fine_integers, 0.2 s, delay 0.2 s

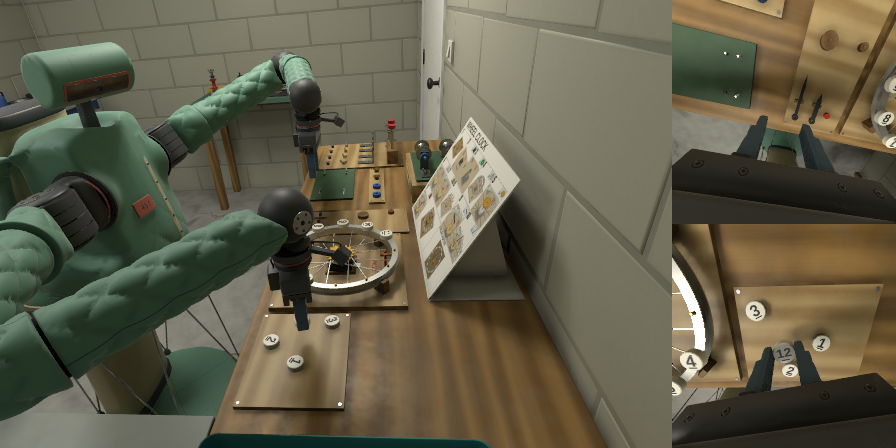R 619 -383 58, 0 0 -100, 22 -97 0, 29. L 571 154 129, 0 0 -100, 2 -100 0, 45. Base. Camera 779 -947 559, -13 87 -48, 99 10 -8
61942,-38312,5764,-31174,-3550,-10,2879,57098,15416,12919,-31375,-307,-9,4529,0,0,0

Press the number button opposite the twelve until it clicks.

67732,-30513,8063,-31272,-2569,57,25,56327,6281,12855,-31341,-307,-102,375,-2,-4,0
